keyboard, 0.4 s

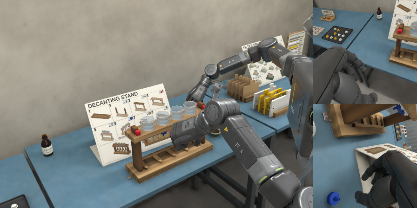R 159 801 1504, -40 90 19, -42 1 -91, 12, tips 15 27 124, 15 66 125, 6 43 75, -10 40 66, -22 39 60. L 69 565 834, 8 90 42, 98 0 -19, 30, tips 15 -16 124, 15 -78 126, 7 -44 74, -10 -40 66, -22 -39 59. Base. Camera 910, -2 45 89, 100 4 0

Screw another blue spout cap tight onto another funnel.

R> d5 f25 w19 e1 j1
